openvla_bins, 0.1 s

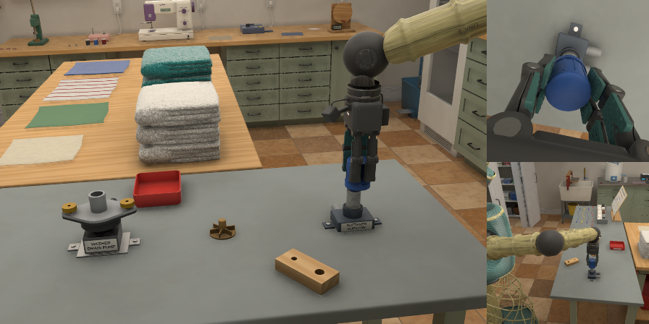R 235 12 1061, 2 92 39, -7 -39 92, 43. Base. Camera 563, -3 -92 -39

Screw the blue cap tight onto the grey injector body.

127 131 129 128 128 128 86 128 128 128
